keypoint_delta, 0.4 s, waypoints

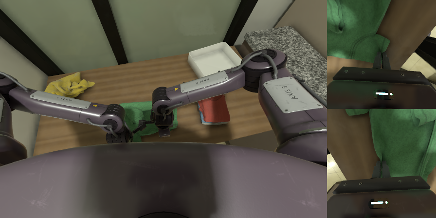R -4 657 201, -1 100 7, -17 -7 98, 5. L -156 657 120, -1 100 3, 55 4 -84, 4. Base. Head 0 64. Camera 671, 0 90 44, 100 0 0

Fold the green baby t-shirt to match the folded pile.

R500490509501500488501501497 L497483514503499487502500496 B500500500
